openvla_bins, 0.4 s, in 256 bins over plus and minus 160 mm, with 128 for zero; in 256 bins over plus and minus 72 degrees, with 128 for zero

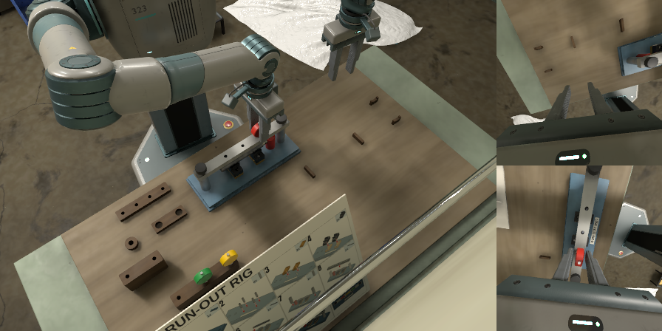R 28 -87 1019, 3 50 87, -59 -69 42, 31. L 247 -250 1059, 4 50 87, -89 41 -20, 43. Base. Camera 977, -4 -50 -87

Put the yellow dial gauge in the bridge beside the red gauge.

128 121 116 128 128 128 62 128 128 128 128 128 128 87 128 128 128
